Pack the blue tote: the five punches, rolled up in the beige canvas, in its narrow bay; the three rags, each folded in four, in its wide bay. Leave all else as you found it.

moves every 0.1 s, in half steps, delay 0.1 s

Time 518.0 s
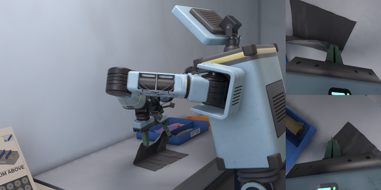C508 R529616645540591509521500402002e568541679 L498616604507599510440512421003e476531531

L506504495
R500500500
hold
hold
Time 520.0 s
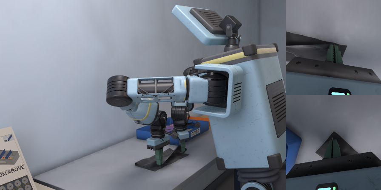C508 R543633630508595529517527405002e566543676 L511635589501600501434502425003e476540532

R502512499 L502516499498500501500
hold
hold
hold
R500500500501500502500
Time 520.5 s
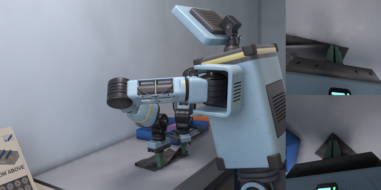C508 R544635630503595532516531406002e565545674 L512637589501600500434500425003e476542534

R500500500501500502510 L500500500500500500507
R500500500500500500506 L498500497
L494500492500500500510
R502500499 L491500489e498508481
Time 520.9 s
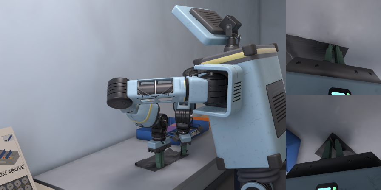C508 R544635630503595532516531406011e565545674 L511637588501600500434500425010e476542533

R502500496500500500511 L491500489500500500510
R502500496 L493502491
R503498498501498502514 L492500493500500503510
R505500496 L495500494
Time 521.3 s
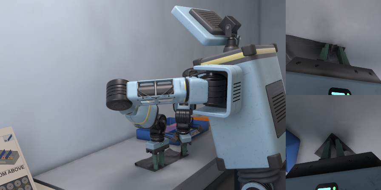C508 R544635629503595532516531406017e565545674 L510637586501600500433501425030e475543530

R506500495 L496500495
R508496494 L496498495500502500500
R511490494500500500505 L498496497500502500504
R510484497494506499500 L499490498
